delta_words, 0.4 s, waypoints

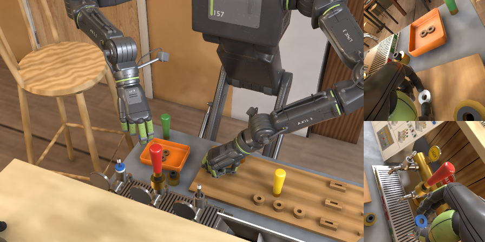R -115 782 864, 0 100 0, 31 0 -95, 18, tips 15 29 124, 24 62 125, 6 63 126, -10 41 60, -21 40 54. L 92 977 903, 0 100 1, 100 0 -5, 9, tips 17 -30 106, 18 -65 107, 6 -44 65, -10 -41 58, -22 -41 53. Base. Camera 985, -1 65 76, 100 2 0

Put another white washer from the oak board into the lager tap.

R right 0 tipaway 0 close 15t500505499i500499500m500496498r500500499l501500500 L left 2 up 31 near 5 ccw 1 close 9t501498499i500502499m500499499r499499499l500500500 B500500500
